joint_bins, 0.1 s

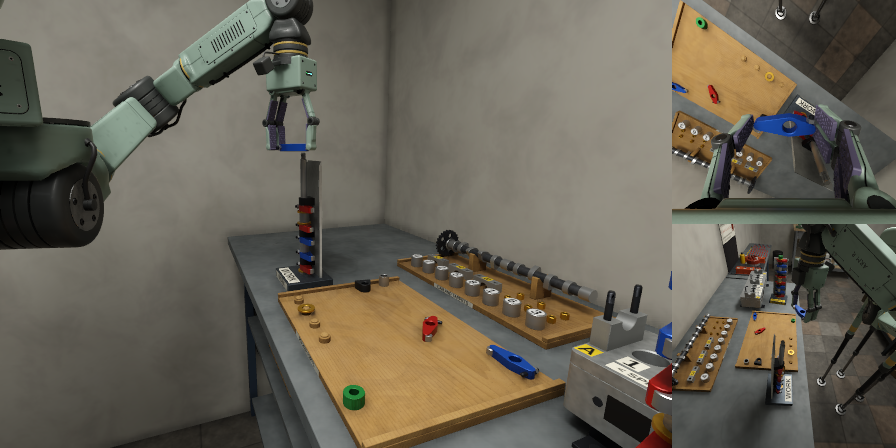R joints -49 113 56 101 58 115 106, 612 -54 339, 0 -1 -100, -12 99 0, 76. Torso joints 617. Base. Camera 138 -583 327, 73 65 -21, 66 -75 0

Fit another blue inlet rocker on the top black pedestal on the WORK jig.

124 130 135 116 133 128 163 152 128 128 128 128
